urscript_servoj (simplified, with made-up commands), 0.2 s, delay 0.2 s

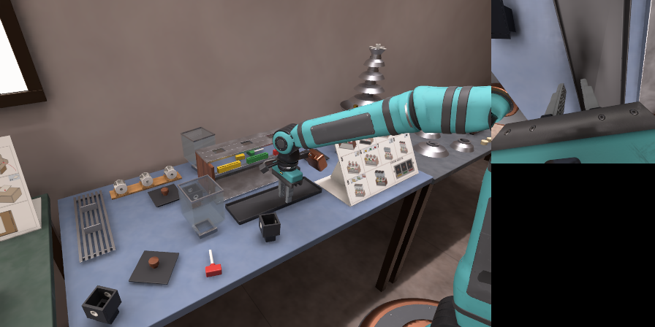R joints -1 3 114 0 62 108, 647 14 53, 0 0 -100, 96 -28 0, 30. Base. Camera 172 704 668, 60 -62 -50, -72 -69 -1
servoj([-0.0244, 0.0521, 1.9981, -0.0013, 1.0897, 1.8767])
rq_move(186)
set_base([0.000, 0.000, 0.0000])

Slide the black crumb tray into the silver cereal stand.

servoj([-0.0247, 0.0573, 2.0054, -0.0012, 1.0773, 1.8770])
